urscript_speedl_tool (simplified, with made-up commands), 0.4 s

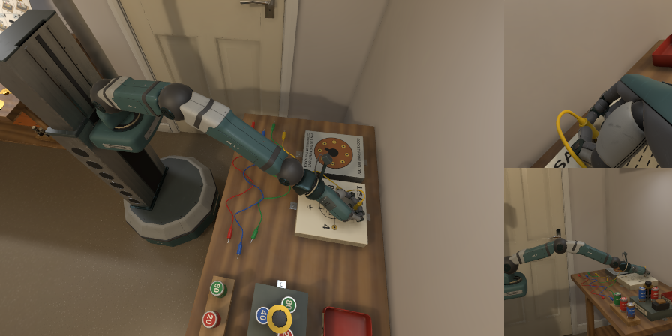R 277 701 286, 83 52 21, 23 2 -97, 0, tips 18 36 105, 19 55 109, 7 45 62. Base. Camera 1556, -5 85 52, 100 5 0

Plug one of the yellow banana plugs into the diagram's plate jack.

speedl(in_tool([-0.016, 0.002, -0.016, 0.06, -0.37, -0.06]), a=5)
rq_move(255)
set_thumb([0.000, 0.000, 0.000])
set_index([-0.001, -0.004, -0.005])
set_middle([0.000, 0.000, 0.000])
set_base([0.000, 0.000, 0.000])
